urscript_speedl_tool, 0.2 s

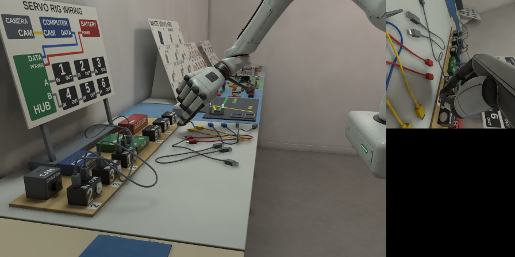R -31 281 1112, -62 78 10, -35 -15 -93, 0, tips 34 59 174, 31 87 179, 8 53 98, -14 52 85, -30 52 79. Base. Camera 344, 0 28 96, 100 -1 0

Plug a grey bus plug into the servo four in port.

speedl(in_tool([-0.002, -0.018, 0.039, 0.10, 0.29, -0.60]), a=5)
rq_move(255)
set_thumb([0.000, 0.000, 0.000])
set_index([0.000, 0.000, 0.000])
set_middle([0.000, 0.000, 0.000])
set_ring([0.000, 0.000, 0.000])
set_little([0.000, 0.000, 0.000])
set_base([0.000, 0.000, 0.00])
